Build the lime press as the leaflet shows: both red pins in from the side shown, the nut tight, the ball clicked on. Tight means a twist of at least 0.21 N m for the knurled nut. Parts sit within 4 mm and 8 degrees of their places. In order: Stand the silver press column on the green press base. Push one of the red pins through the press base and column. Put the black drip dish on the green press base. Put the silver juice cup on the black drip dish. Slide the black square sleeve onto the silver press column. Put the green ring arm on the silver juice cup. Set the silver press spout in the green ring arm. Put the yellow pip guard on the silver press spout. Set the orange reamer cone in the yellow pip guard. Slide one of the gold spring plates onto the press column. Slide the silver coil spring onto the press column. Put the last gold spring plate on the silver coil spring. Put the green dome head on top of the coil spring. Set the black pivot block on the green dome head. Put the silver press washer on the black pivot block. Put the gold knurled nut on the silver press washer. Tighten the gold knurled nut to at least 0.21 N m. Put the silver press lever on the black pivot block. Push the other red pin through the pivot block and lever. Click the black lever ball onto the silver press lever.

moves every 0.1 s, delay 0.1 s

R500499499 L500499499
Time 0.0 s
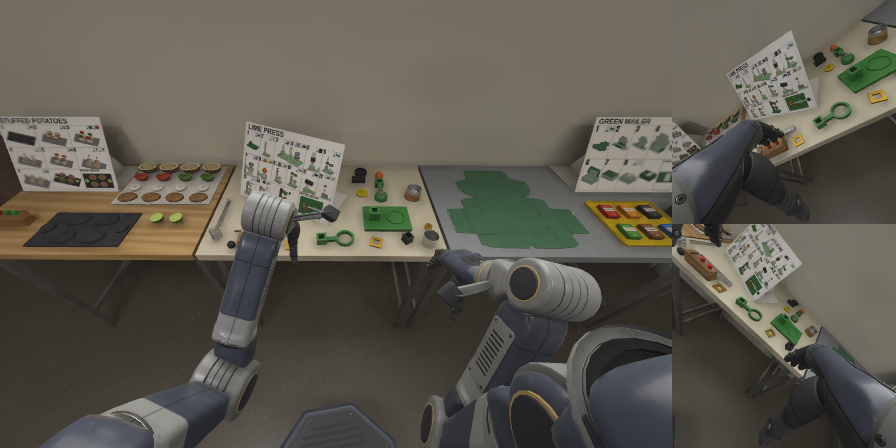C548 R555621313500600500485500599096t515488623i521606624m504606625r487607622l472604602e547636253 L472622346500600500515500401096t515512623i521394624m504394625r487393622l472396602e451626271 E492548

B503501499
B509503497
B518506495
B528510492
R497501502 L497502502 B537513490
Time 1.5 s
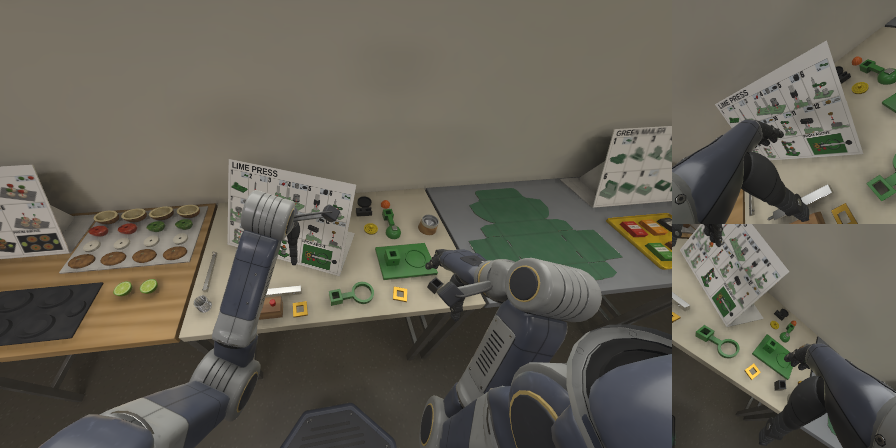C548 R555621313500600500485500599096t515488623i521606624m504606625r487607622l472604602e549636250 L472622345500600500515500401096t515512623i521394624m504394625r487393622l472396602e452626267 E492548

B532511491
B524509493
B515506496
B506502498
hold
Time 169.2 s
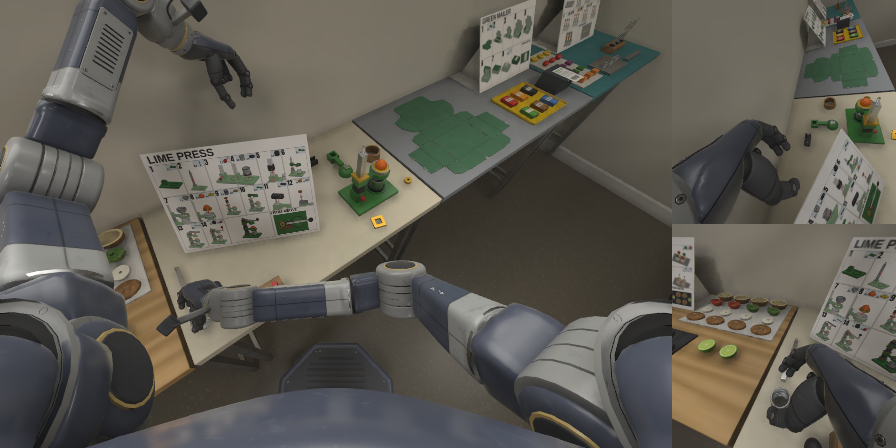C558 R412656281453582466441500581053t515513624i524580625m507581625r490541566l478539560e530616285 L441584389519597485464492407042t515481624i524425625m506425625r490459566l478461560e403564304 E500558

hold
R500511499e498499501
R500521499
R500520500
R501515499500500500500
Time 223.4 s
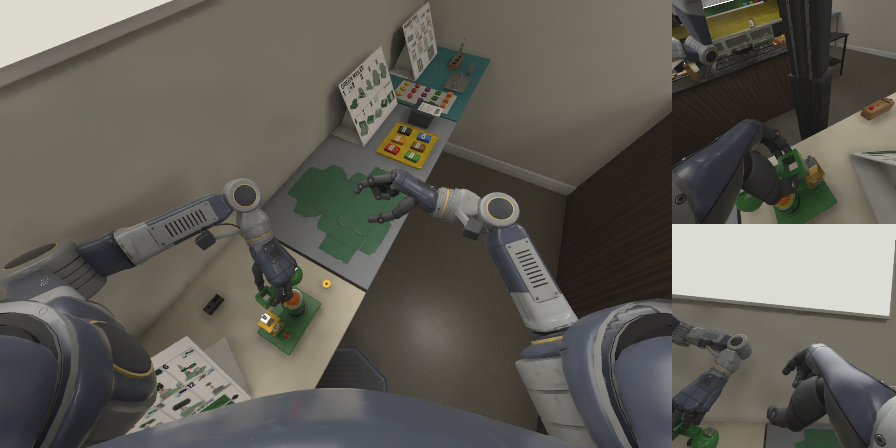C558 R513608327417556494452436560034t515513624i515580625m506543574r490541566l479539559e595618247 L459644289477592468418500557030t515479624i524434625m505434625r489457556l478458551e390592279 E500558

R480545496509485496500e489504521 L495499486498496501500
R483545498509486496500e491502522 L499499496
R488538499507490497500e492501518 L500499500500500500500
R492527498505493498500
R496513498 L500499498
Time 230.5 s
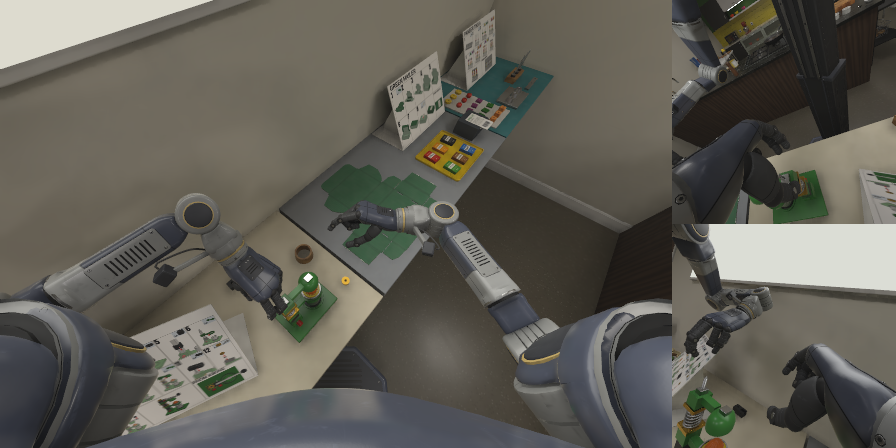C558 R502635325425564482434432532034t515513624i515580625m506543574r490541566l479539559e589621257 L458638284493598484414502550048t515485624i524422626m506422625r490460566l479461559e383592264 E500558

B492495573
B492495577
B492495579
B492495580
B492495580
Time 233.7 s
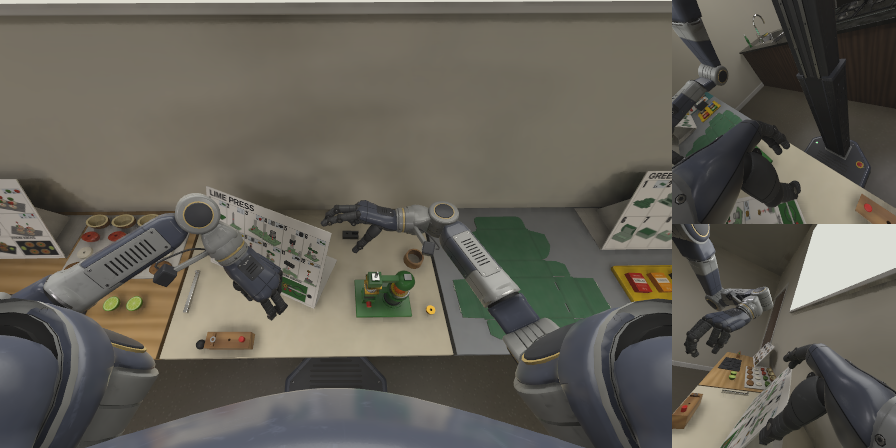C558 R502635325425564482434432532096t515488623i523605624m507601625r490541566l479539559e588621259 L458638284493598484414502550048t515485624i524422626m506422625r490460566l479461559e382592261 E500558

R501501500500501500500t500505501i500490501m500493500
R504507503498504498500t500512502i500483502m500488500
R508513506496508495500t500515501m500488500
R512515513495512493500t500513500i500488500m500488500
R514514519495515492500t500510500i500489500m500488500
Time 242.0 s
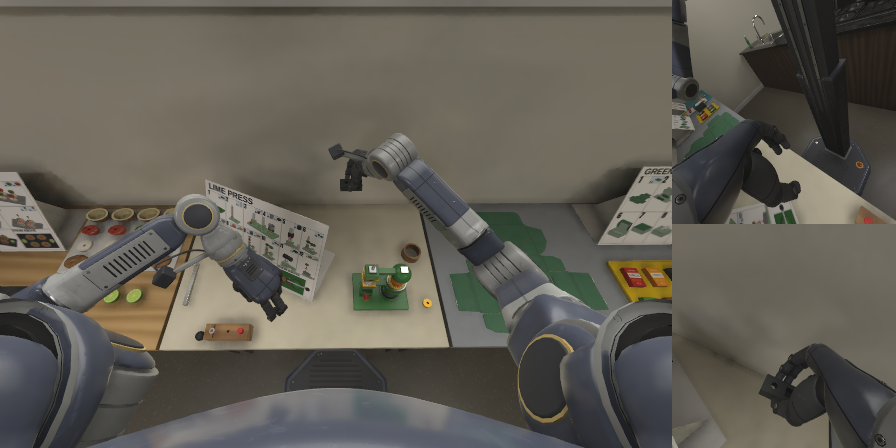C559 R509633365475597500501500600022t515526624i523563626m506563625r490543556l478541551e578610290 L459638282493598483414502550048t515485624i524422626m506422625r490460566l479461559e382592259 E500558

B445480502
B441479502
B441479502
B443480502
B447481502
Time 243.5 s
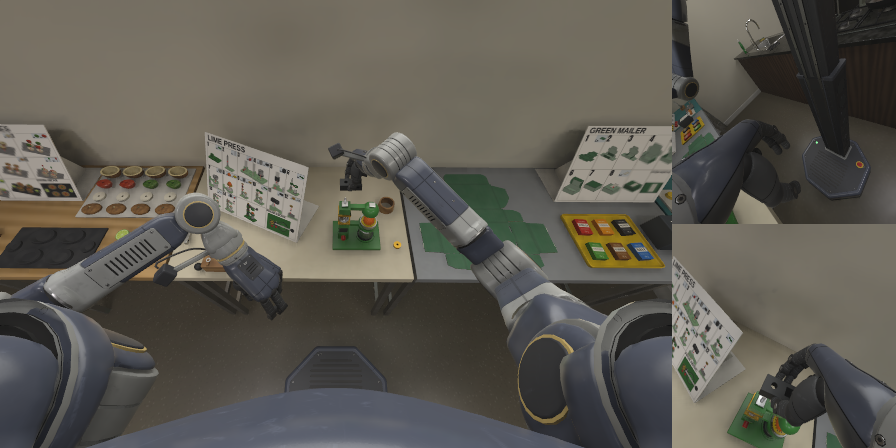C558 R509633366475597500501500600022t515526624i523563626m506563625r490543556l478541551e578610290 L458638283493598483414502550048t515485624i524422626m506422625r490460566l479461559e383592259 E500558

hold
hold
hold
hold
R500512500
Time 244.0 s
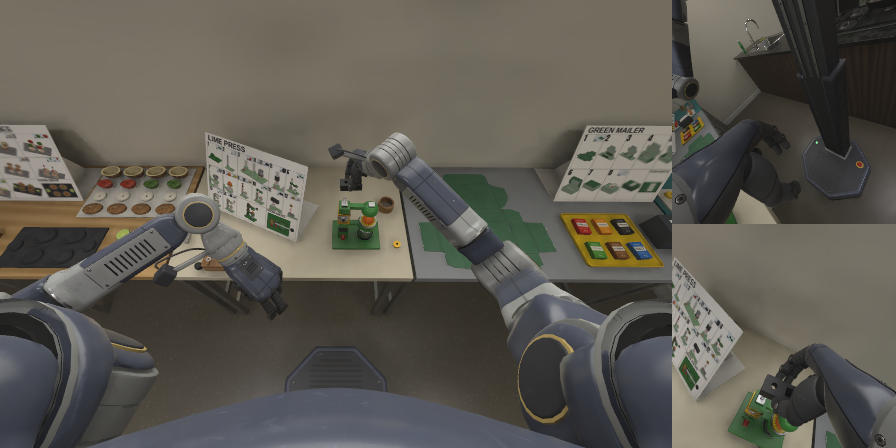C558 R509632367475597500501500600022t514526624i523563626m506563625r490543556l478541551e578610291 L458638284493598484414502550048t515485624i524422626m506422625r490460566l479461559e382592260 E500558

R499524501
R498527502500499500500
R498523502
R500514501
hold
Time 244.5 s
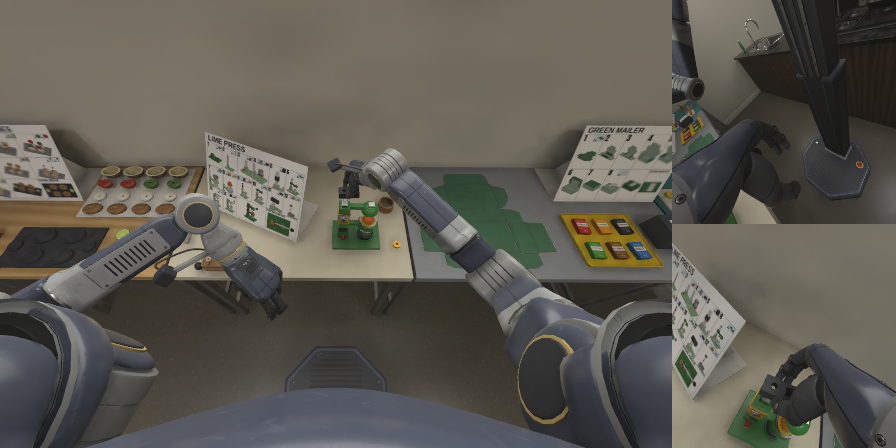C558 R508644368475597500500500600022t514526624i523563626m506563625r490543556l478541551e576613288 L458638284493598484414502550048t515485624i524422626m506422625r490460566l479461559e382592260 E500558

hold
hold
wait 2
R502504499501502503500
R503508499501503505500
R503509499
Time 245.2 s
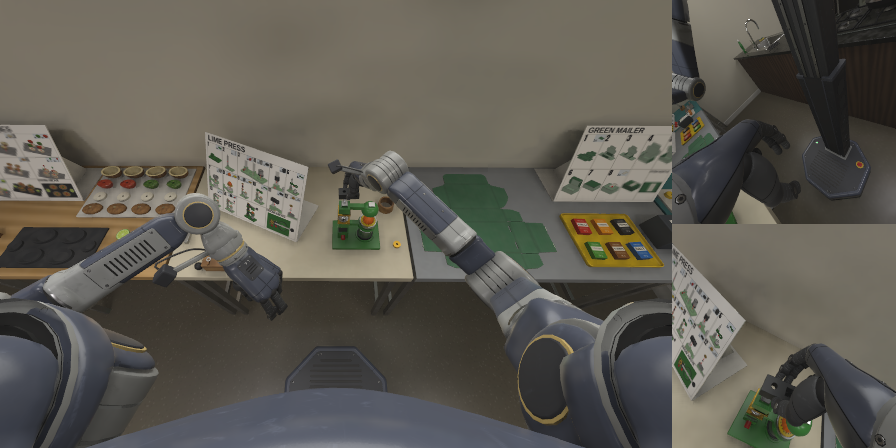C558 R508645368473596501501500600022t514526624i523563626m506563625r490543556l478541551e576614286 L458638284493598484414502550048t515485624i524422626m506422625r490460566l479461559e382592260 E500558

R502508499500501501500
R501508499
R501508499e501500499
R500510499e501500499
R501511499e500502498
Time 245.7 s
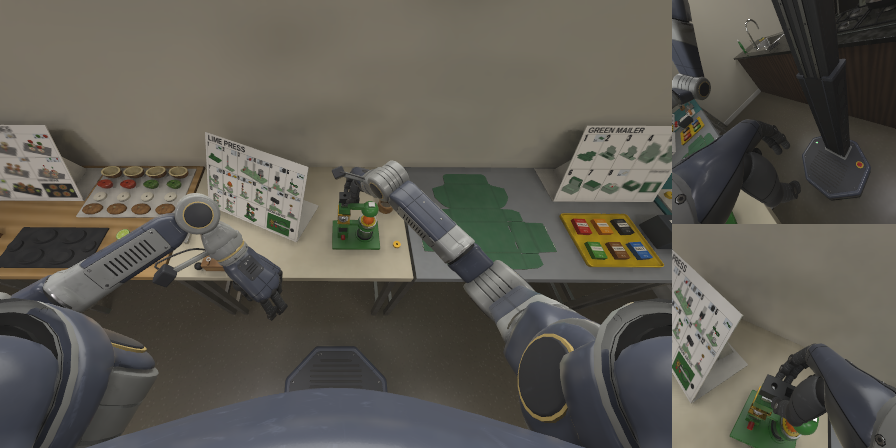C558 R508650369470596501503500600022t514526624i523563626m506563625r490543556l478541551e576616284 L458638284493598484414502550048t515485624i524422626m506422625r490460566l479461559e382592260 E500558

R501510498e499503497
R501507499e499502498
R501506499e499501499
R500506499e499500499
hold
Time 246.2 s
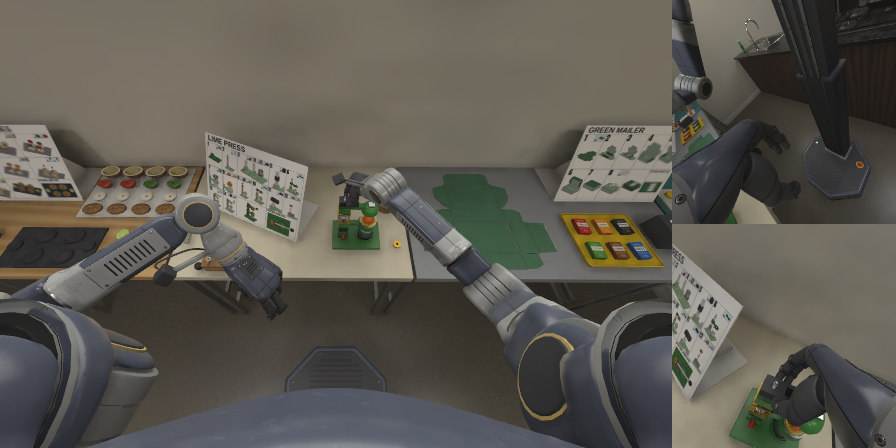C558 R509655369470596501503500600022t514526624i523563626m506563625r490543556l478541551e575617282 L458638284493598484414502550048t515485624i524422626m506422625r490460566l479461559e382592260 E500558

hold
hold
R501501499
Rt502516496i499492498m500493498
Rt501505499i500497499m500498499
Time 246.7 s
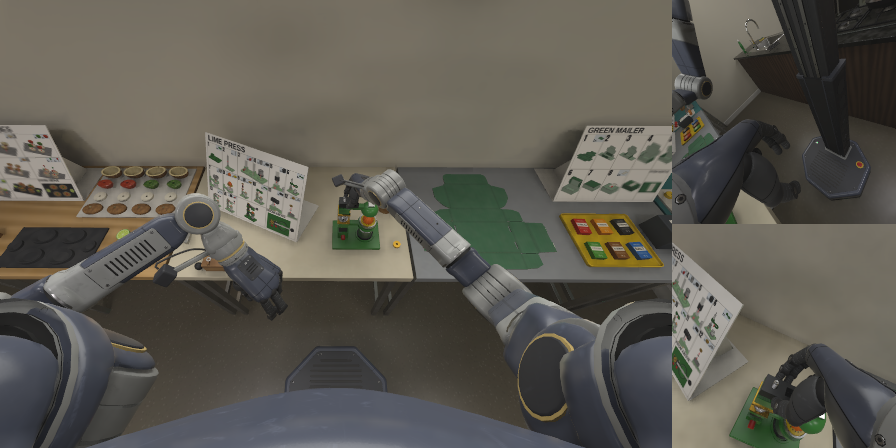C558 R508656369470596501503499600022t514526624i523563626m506563625r490543556l478541551e575617282 L458638284493598484414502550048t515485624i524422626m506422625r490460566l479461559e382592261 E500558

Rt500499500i500501500m500501500
Rt500498500i500502500m500502500
Rt500497500i500503500m500503500
Rt500496500i500504500m500504500
Rt500494500i500509500m500508500r500500503l500499502
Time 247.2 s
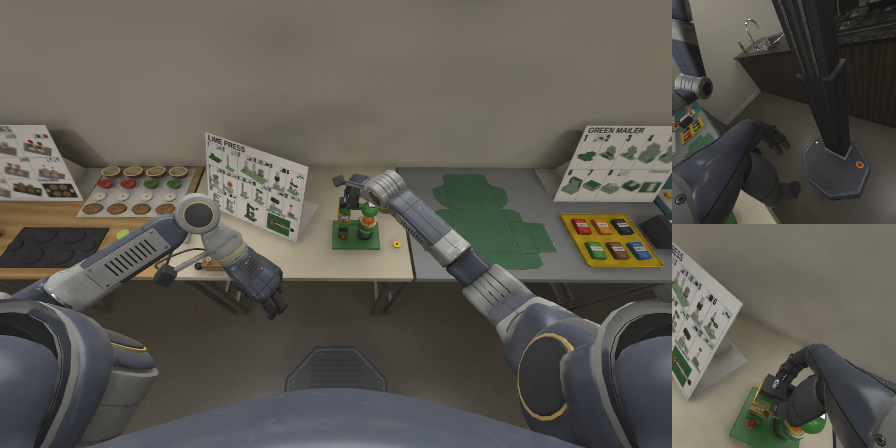C558 R509657369470596501503500600027t514524624i523565626m506566625r490543556l478541551e575617282 L458638284493598484414502550048t515485624i524422626m506422625r490460566l479461559e382592260 E500558

Rt501497500r500499504l501498505
Rr500498507l500499504
hold
Rr500500503l500500502
Rr500500502
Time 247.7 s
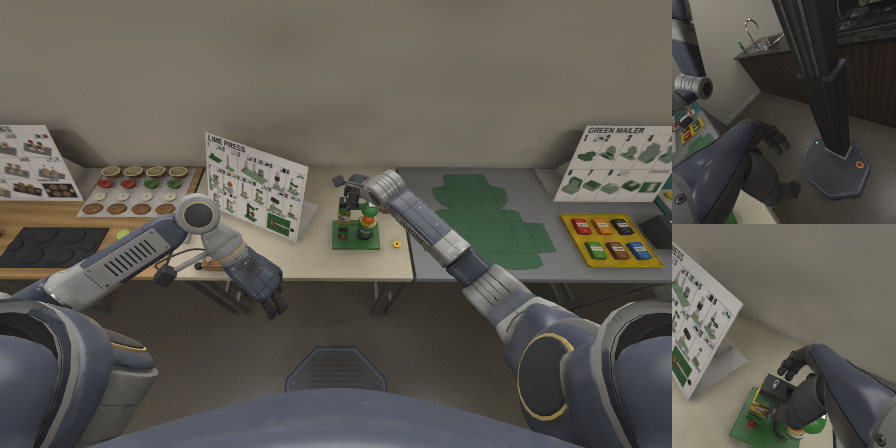C558 R509657369471596501503500600039t515519624i523574626m506573625r490541563l478540556e575617282 L458638284493598484414502550048t515485624i524422626m506422625r490460566l479461559e382592260 E500558

Rr500500502
Rl500500502
Rr500500501
Rr500499501
Rl501500501 Lt500503501i499496501m500504499
Lt500511501i496487501m499520488
Lt500520500i495480500m499532468
Lt500522498i493481498m500527458
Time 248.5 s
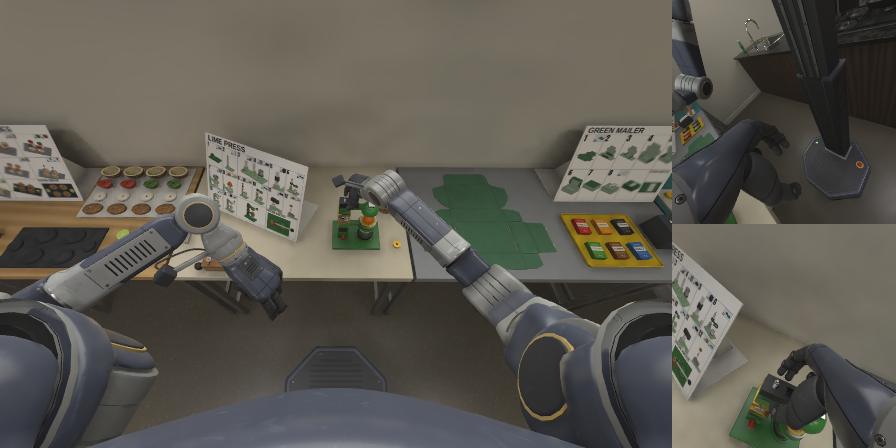C558 R509657369470596501503500600040t515519624i523574626m506574625r490540566l479540559e575617282 L458638284493598484414502550051t515489625i523416627m506429622r490460566l479461559e382592260 E500558

Lt500517498i494486497m501514467
Lm501501483
Li499497499m501500492
hold
R501498499 L500500500500499500500t500496501i500504501
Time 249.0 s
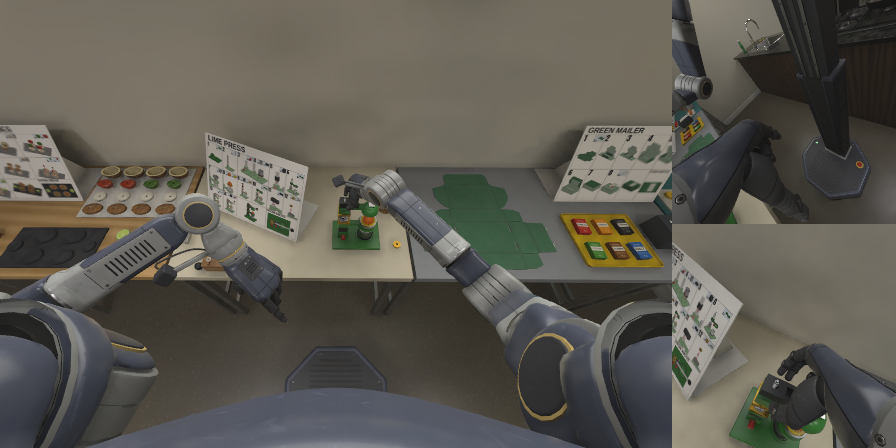C558 R509657369470596501503500600040t515519624i523574626m506574625r490540566l479540559e575617282 L458638284493598484414502550072t515512623i515395624m506455577r490460566l479461559e382592260 E500558

R503492498 L497502505501495500500t500488502i500511502
R505485498 L494504512501491501500t501485500i500512501
R506480499 L491506518502487501500t500487497i500513495
R507478499 L488508522502483501500t500490492i500511490
R507480499 L486510522502482502500t500489486i500513483
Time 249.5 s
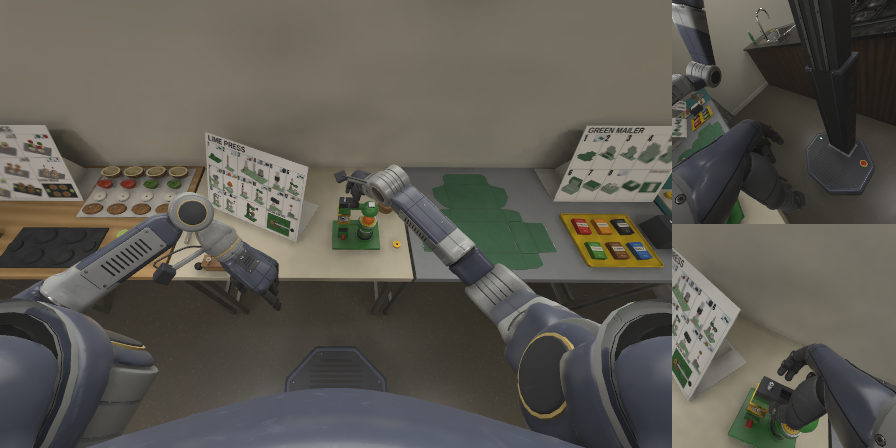C558 R510651369470596502503499600040t515519624i523574626m506574625r490540566l479540559e576617282 L456640289494599484408501539049t515497624i515409625m507456575r490460566l479461559e382593257 E500558

R505485498 L485511522502482502500t501490486i501511487
R503491499 L485511521502482501500t501489490i501510493
L484512520503482501500t501488495i501510498
L483513520503482501500t501493498i501505500e500503487
L482514519502482501500i501505500
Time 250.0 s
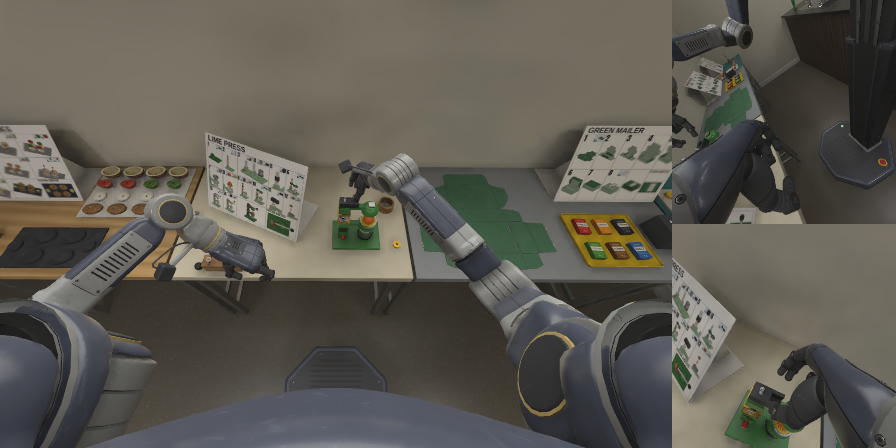C558 R512645369471596501503499600040t515519624i523574626m506574625r490540566l479540559e578615283 L447646301497599486400498505023t516480607i517428608m507456575r490460566l479461559e382596249 E500558

L481515518502482502500
L481515518502482502500
L480516518502482501500t500498500i500501500
L479516517503482501500t500497500
L479517516503482501500t500497500
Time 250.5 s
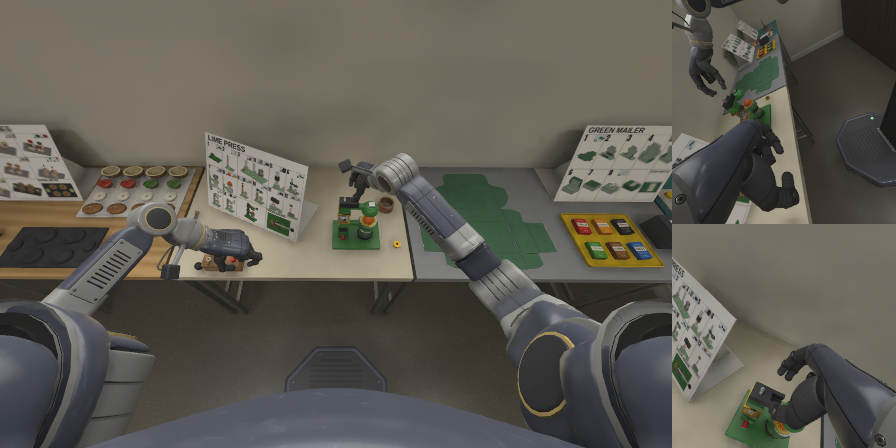C558 R512644369471596501503499600040t515519624i523574626m506574625r490540566l479540559e578615284 L437654312499599488404496471016t517476606i518433608m507456575r490460566l479461559e384598242 E500558

L479517515502482501500t500499499i500503499m500500499
L478517515502482501500t500499500i500501500e505506494
L478517514502482502500
L478517513502482502500i500499500
L478516513502482501500m500500501
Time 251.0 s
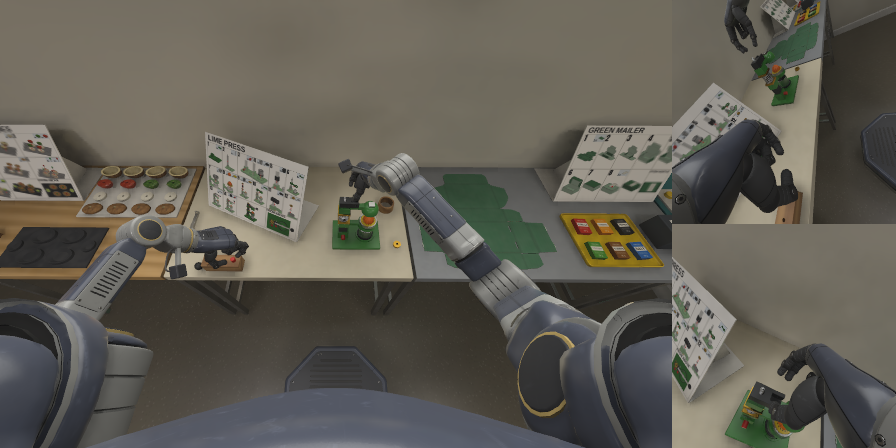C558 R512644369471596501503499600040t515519624i523574626m506574625r490540566l479540559e578615284 L424664321501600491420496440012t517473606i517434608m507456574r490460566l479461559e387603238 E500558

L477516513502482501500
L477517512502482501500
L477517511502482502500
L477517510502482502500
L476517510502481501500e506506500
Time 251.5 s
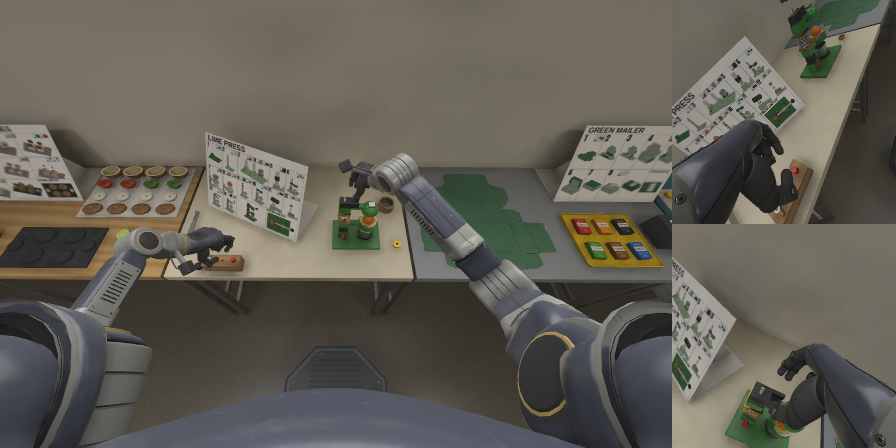C558 R512644369471596501503500600040t515519624i523574626m506574625r490540566l479540559e578615284 L411674329502600495445496417012t517473606i517434608m507456575r490460566l479461559e391608235 E500558

L475516510502481501500
L476516509502482501500
L477515508502482502500
L477514507502482502500
L479513506501483501500
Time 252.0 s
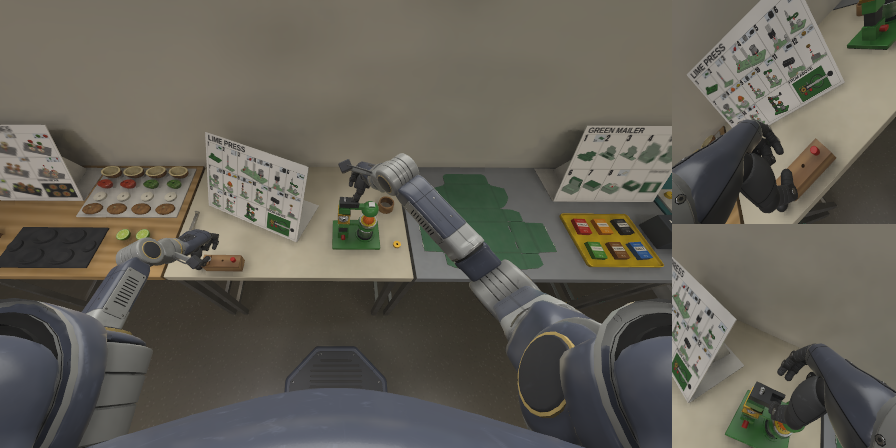C558 R512645369471596501503499600040t515519624i523574626m506574625r490540566l479540559e578615284 L398683335501600498477498403012t517473606i517434608m507456575r490460566l479461559e395612236 E500558

L483510505501487501500
L488507503501491501500
L494503501501495501500
hold
L501499499
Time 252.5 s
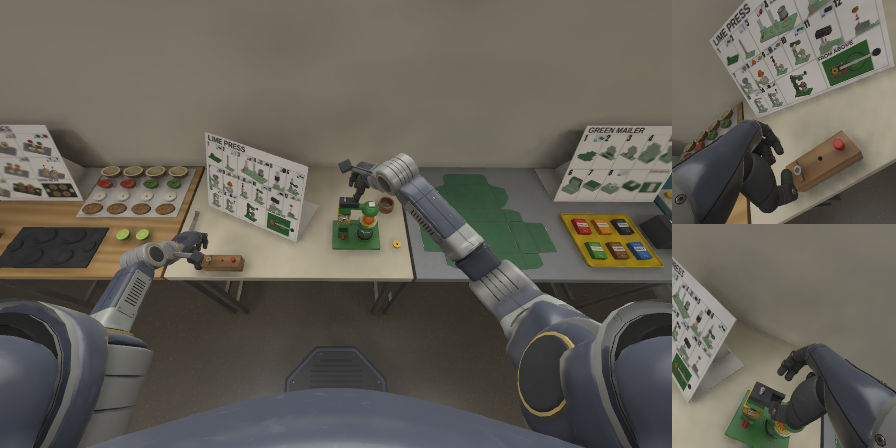C558 R512645369471596501503500600040t515519624i523574626m506574625r490540566l479540559e578615283 L389689337500600500499500400012t517473606i517434608m507456575r490460566l479461559e398615238 E500558

hold
L501501498
L499509498
L497518497500499501500
L498519497
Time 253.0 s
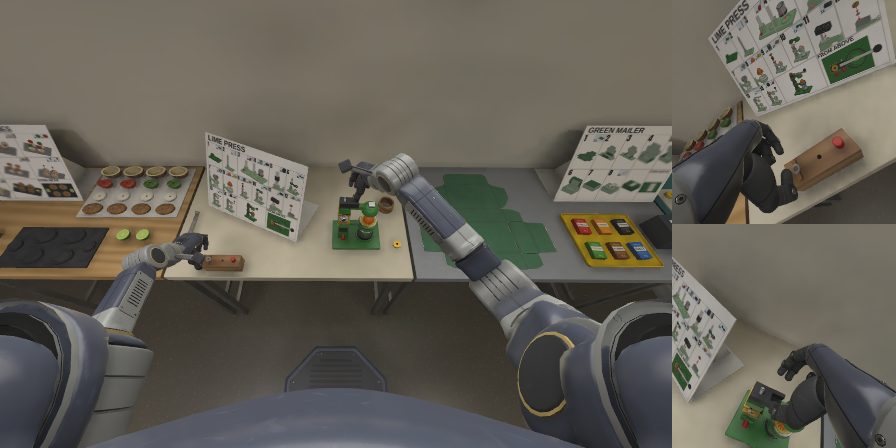C558 R512645369470596501503499600040t515519624i523574626m506574625r490540566l479540559e578615284 L389692337500600500499500400012t517473606i517434608m507456575r490460566l479461559e399615238 E500558

L499515498e500500506
L500511499
L500509499
L501507498
L502505499
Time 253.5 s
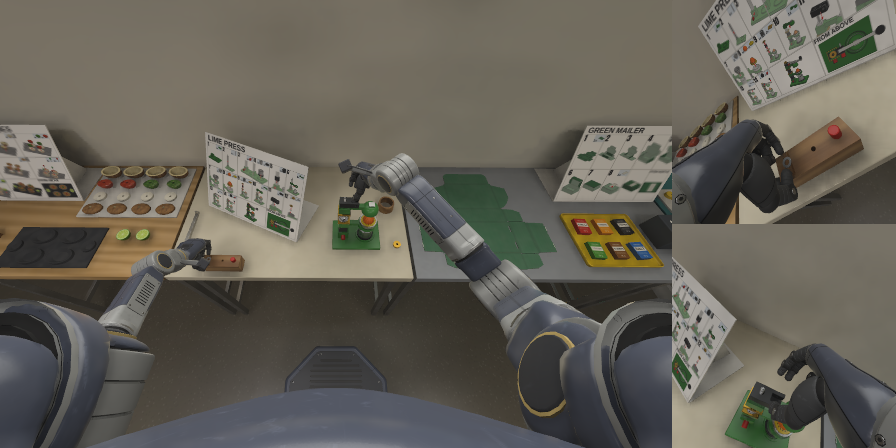C558 R512645369471596501503499600040t515519624i523574626m506574625r490540566l479540559e578615284 L388699337499600500500500400012t517473606i517434608m507456575r490460566l479461559e400616241 E500558

L501503499
hold
hold
Li499499501
Lt501496500i500503501
Lt500495500i500504501
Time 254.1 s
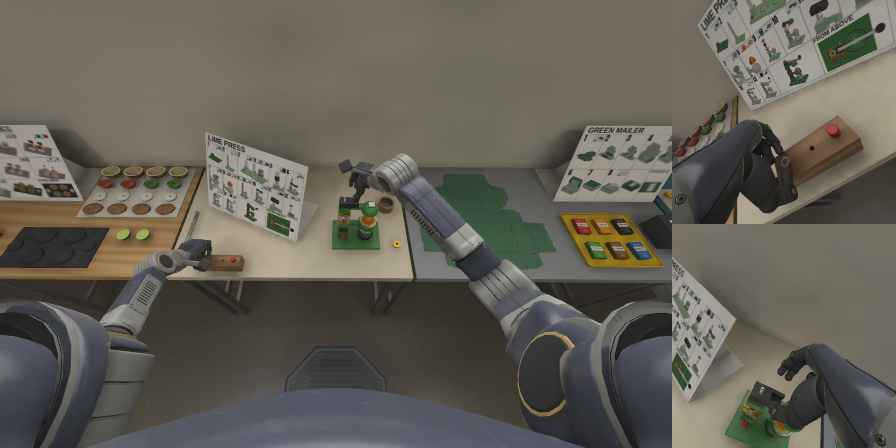C558 R512645369470596501503499600040t515519624i523574626m506574625r490540566l479540559e578615284 L388700337499600500500500400012t517473606i517434607m507456575r490460566l479461559e400616242 E500558

hold
Li500504501
Li500504501
Lt500499501i500504501
Lt500498500i500504500
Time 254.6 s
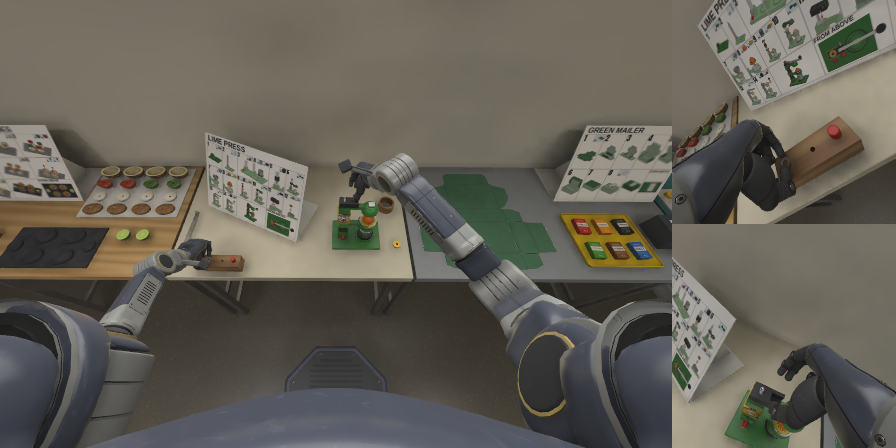C558 R512645369470596501503499600040t515519624i523574626m506574625r490540566l479540559e578615284 L388700337499600500500500400004t517467606i518440607m507456575r490460566l479461559e400616242 E500558

R502498497 L501500497t500497500i500504501
R511493493500499499500e509499496 L501492497t501501500i500500501
R522488487500498498500e514499491 L503482498t501499499i501502499m500500498r500500499
R533482481499498498500e518500485 L512476502t501497498i501503497m500500497r500500497l501500497
R540480477498497497500e519500482 L524476505t500495498i500504498m500500497
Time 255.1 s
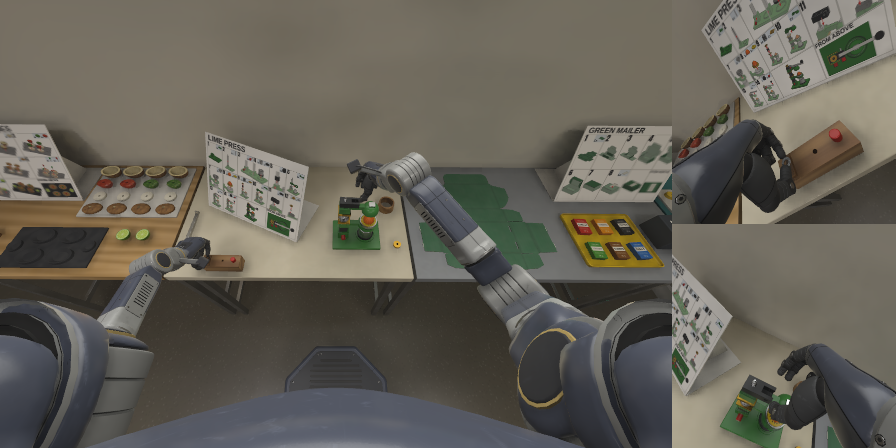C558 R519641365472596501501500600040t515519624i523574626m506574625r490540566l479540559e581615281 L389695337499600500500500400003t518467607i519441608m507456574r490460565l479461559e400616239 E500558

R544481476498496496500e520500480 L536477508i500504498m500500497r500500497
R545483475499496496500e519499478 L545479511t500496498m500500497r500500497l500500498
R545485475499496495500e518499476 L548479512t500497499i500503499m500500497l500499498
R545486475499496495500e516498476 L548479512m500500497r500499498
R545487475499496495500e515498475 L547480512
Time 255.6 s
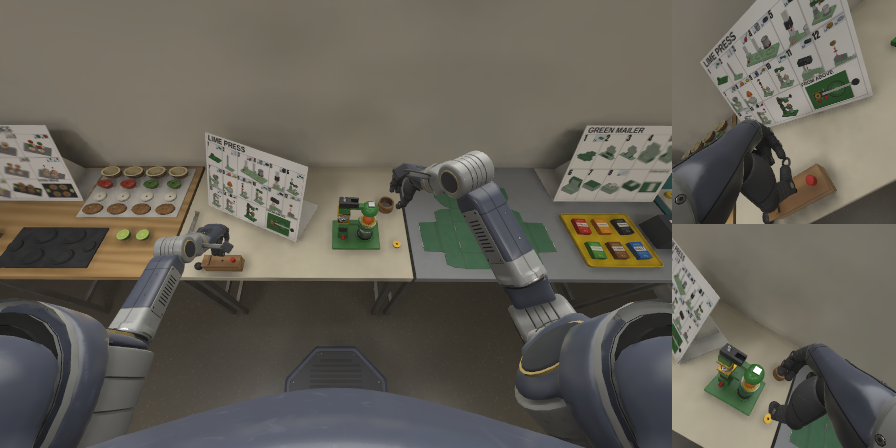C558 R542632352480598498495501600040t515519624i523574626m506574625r490540566l479540559e591616269 L410683343499600500500500400003t517467607i518441608m507456569r490460561l479460555e405620239 E500558

R545488474500496495500e514498474 L548480512
R544488474500496495500e513498473 L548480511
R544488473500496494500e512497474 L548480511
R544487473501496494500e511496474 L548481512
R543486473501497494500e509495474 L548481512
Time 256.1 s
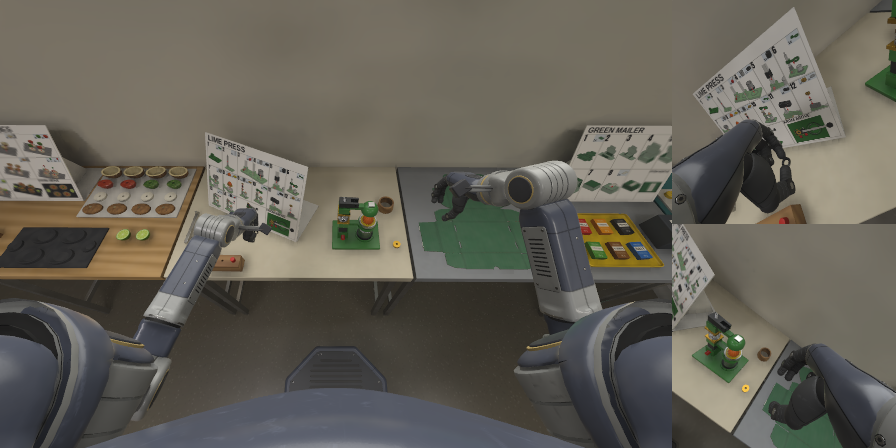C558 R567625339490599498488501599040t515519624i523574626m506574625r490540566l479540559e598615253 L436673350499600500500500400003t517467607i518441608m507456567r490459560l479460554e413624247 E500558

R542484473501497495500e508494476 L548481512
R539484474501497495500e508493478 L548482512
R531487478501497495500 L548483512
R521490484501498497500 L548482512
R511494491 L548483512e511487542
